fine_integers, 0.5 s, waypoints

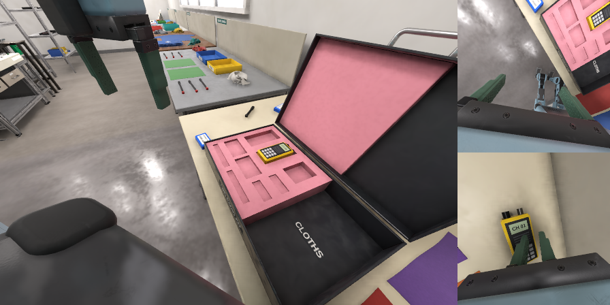R 494 -692 53, 34 -31 -89, 61 -64 46, 22. L 365 276 321, 0 0 -100, 0 -100 0, 110. Base. Head 25 44. Camera 210 35 423, 65 30 -70, 42 -91 0
49370,-69157,5268,24946,10121,2803,2193,36544,27635,32059,31411,2,5,11000,0,0,0,4337,7765

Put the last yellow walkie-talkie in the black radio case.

49072,-69260,6068,26918,10574,1686,6126,36567,27583,32066,31415,2,1,11000,4,0,-2,4341,7766
